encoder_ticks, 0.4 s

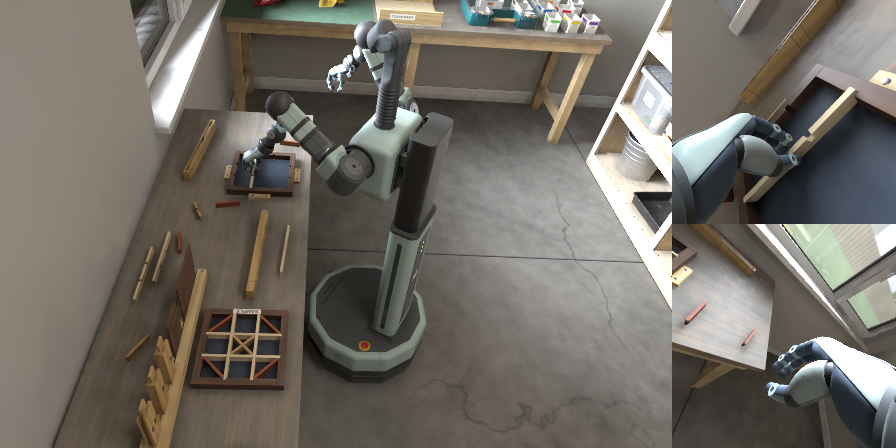R joints 151 -9 -60 125 -56 -6 -21, 424 -369 206, 0 0 -100, 100 0 0, 16, tips 13 25 104, 20 53 105, 5 54 105, -8 34 55. L joints 119 -5 42 96 59 4 38, 528 72 27, -2 -3 -100, -85 -52 3, 3, tips 13 -31 105, 20 -47 105, 5 -48 105, -9 -36 47. Torso joints 664. Base. Camera -442 1336 1277, 31 -65 -69, -87 -48 7
3768,1944,1360,3468,1408,1978,1807,16,13,25,104,20,53,105,5,54,105,-8,34,55,3400,1987,2528,3141,2725,2093,2484,3,13,-31,105,20,-47,105,5,-48,105,-9,-36,47,664,0,0,2048

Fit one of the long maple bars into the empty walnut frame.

3769,1944,1360,3468,1408,1978,1806,16,13,25,104,20,53,105,5,53,105,-9,33,55,3394,1985,2525,3138,2723,2096,2484,0,16,-44,100,19,-40,103,5,-43,103,-9,-36,47,664,0,0,2048
